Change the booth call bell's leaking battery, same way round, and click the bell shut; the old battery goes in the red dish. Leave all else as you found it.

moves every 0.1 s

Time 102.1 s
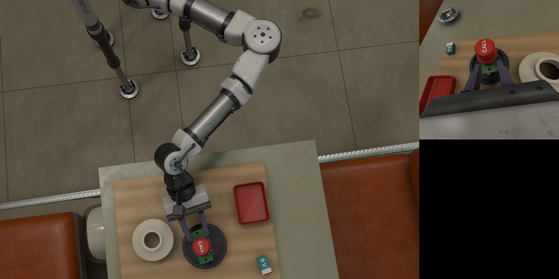C579 R491796247526558423405500469035e531763363

R455487505500507500500e491487488
R451493506500508500500
R451499506500508500500
R456503506500507500500
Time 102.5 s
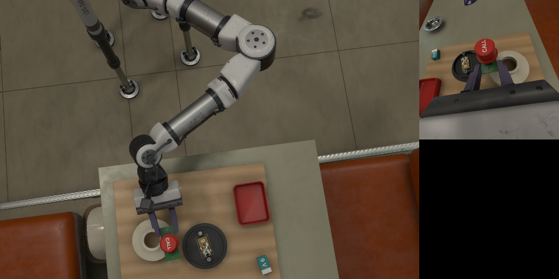C579 R471792249517558420402500479035e527759357

R469509504500505500500
R484513502500504500500
R494514501
R498512501
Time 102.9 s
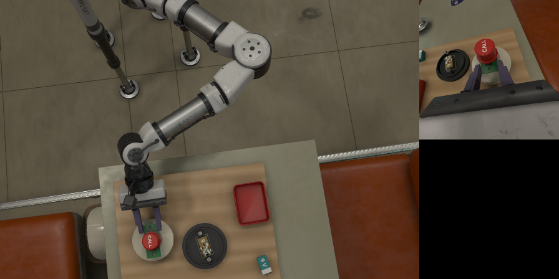C579 R462797250512558419401500485035e525762354

hold
R500502500
hold
hold
R500501500500500500514
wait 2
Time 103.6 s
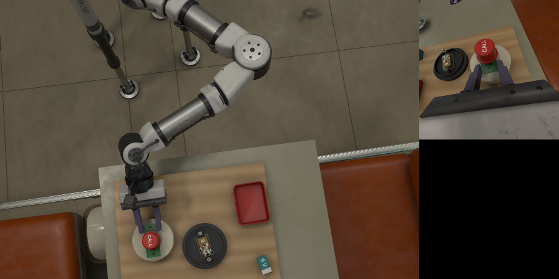C579 R462798250512557419401500485035e525763354

hold
hold
hold
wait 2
R501488499
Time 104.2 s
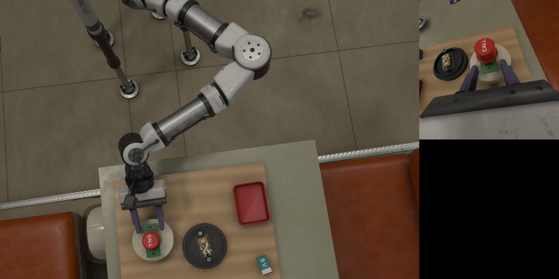C579 R462799250512558419401500485049e525763354

R502476499
R507465498500498500500e499478503
R515462495501495500500
R528474491501494500500
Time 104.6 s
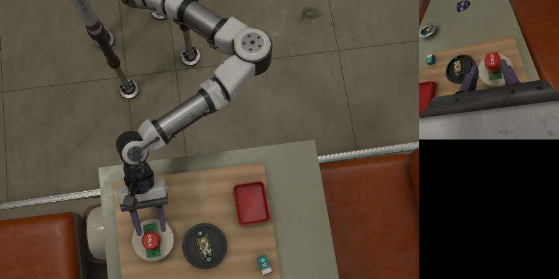C579 R465785249515558420402500482049e525755355

R538492487500495500500
R543509485500495500500
R543520485500494500500
R541524485500494500500
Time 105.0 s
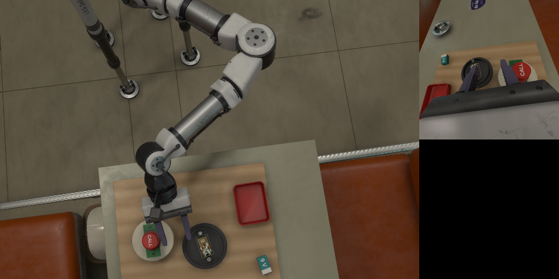C579 R483787243521558422403500474049e527758358

R538524487500494500500
R531520490500496500500
R523515493500497500500
R513508496e500501500
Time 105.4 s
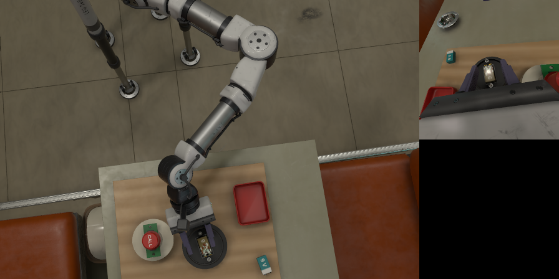C579 R496796239526559423405500468049e529763359

hold
hold
hold
hold
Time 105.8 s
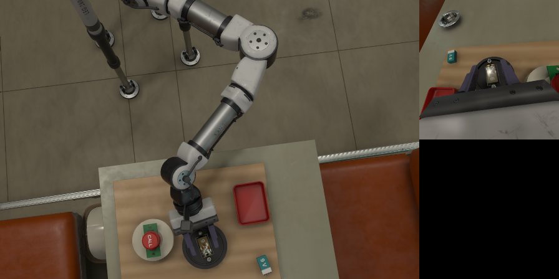C579 R497796238527559424406500467049e529762359

R500510500500499500491
R500519500
R500519500
R500514500
